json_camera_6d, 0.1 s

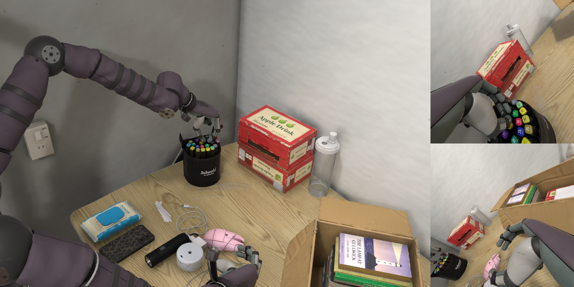R 31 254 1037, -23 -25 94, 96 10 26, 46, tips 15 12 139, 24 72 140, 7 73 140, -9 32 70, -22 32 63. L -28 -18 1476, 1 76 65, -93 25 -27, 5, tips 15 -31 139, 23 -47 140, 7 -54 140, -9 -36 57, -23 -35 52. Camera 1016, 1 -81 -58
{"right": {"position": [0.031, 0.254, 1.037], "rotation": [0.160, -0.964, -0.212, 0.961, 0.103, 0.257], "gripper": 0.046, "thumb": [0.015, 0.012, 0.139], "index": [0.024, 0.072, 0.140], "middle": [0.007, 0.073, 0.140], "ring": [-0.009, 0.032, 0.070], "little": [-0.022, 0.032, 0.063]}, "left": {"position": [-0.028, -0.018, 1.476], "rotation": [0.366, 0.603, -0.709, -0.931, 0.248, -0.269], "gripper": 0.005, "thumb": [0.015, -0.031, 0.139], "index": [0.023, -0.047, 0.140], "middle": [0.007, -0.054, 0.140], "ring": [-0.009, -0.036, 0.057], "little": [-0.023, -0.035, 0.052]}}

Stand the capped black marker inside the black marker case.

{"right": {"position": [0.031, 0.254, 1.037], "rotation": [0.160, -0.964, -0.212, 0.961, 0.103, 0.257], "gripper": 0.046, "thumb": [0.015, 0.011, 0.139], "index": [0.024, 0.072, 0.140], "middle": [0.006, 0.073, 0.141], "ring": [-0.009, 0.032, 0.070], "little": [-0.022, 0.032, 0.063]}, "left": {"position": [-0.028, -0.018, 1.476], "rotation": [0.366, 0.603, -0.709, -0.931, 0.248, -0.269], "gripper": 0.009, "thumb": [0.015, -0.028, 0.139], "index": [0.023, -0.051, 0.140], "middle": [0.007, -0.057, 0.140], "ring": [-0.009, -0.036, 0.057], "little": [-0.023, -0.035, 0.052]}}
